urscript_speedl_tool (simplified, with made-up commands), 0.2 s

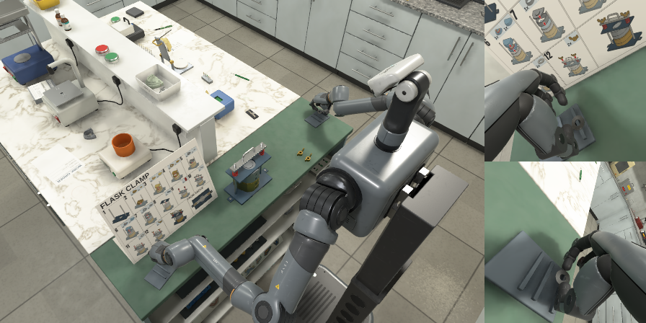R 390 1261 1354, 19 97 16, -66 0 75, 8, tips 17 29 108, 25 63 108, 6 45 65, -13 42 58. L -273 1236 556, 0 100 0, 83 0 -56, 17, tips 17 -23 107, 26 -70 109, 6 -44 75, -13 -40 67. Base. Camera 2180, 0 78 63, 100 0 0

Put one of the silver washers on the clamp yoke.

right: speedl(in_tool([0.050, -0.014, -0.138, -0.02, 0.03, 0.00]), a=5)
right: rq_move(243)
right: set_thumb([-0.004, -0.006, 0.000])
right: set_index([0.000, 0.008, 0.003])
right: set_middle([0.000, -0.005, 0.006])
right: set_ring([-0.001, 0.003, 0.005])
left: speedl(in_tool([0.000, 0.000, 0.000, 0.00, 0.00, 0.00]), a=5)
left: rq_move(209)
left: set_thumb([0.000, 0.000, 0.000])
left: set_index([0.000, 0.000, 0.000])
left: set_middle([0.000, 0.000, 0.000])
left: set_ring([0.000, 0.000, 0.000])
set_base([0.000, 0.000, 0.00])
